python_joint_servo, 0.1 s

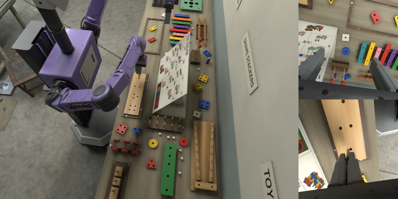R joints 117 11 83 96 -32 -104 27, 399 57 105, 0 -1 -100, -100 4 0, 7. L joints 159 14 6 65 24 -117 39, 530 321 303, 0 0 -100, 0 100 0, 94. Torso joints 585. Base. Camera 551 -605 950, -6 49 -87, 99 14 1
right.servo_j([2.037, 0.186, 1.441, 1.680, -0.552, -1.807, 0.478])
right.gripper.move(0.007)
left.servo_j([2.773, 0.236, 0.109, 1.126, 0.422, -2.038, 0.678])
left.gripper.move(0.094)
torso.move(0.585)
base.move(0.000, 0.000, 0.000)

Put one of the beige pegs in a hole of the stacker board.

right.servo_j([1.998, 0.162, 1.437, 1.687, -0.609, -1.768, 0.459])
right.gripper.move(0.000)
left.servo_j([2.772, 0.235, 0.110, 1.123, 0.424, -2.042, 0.680])
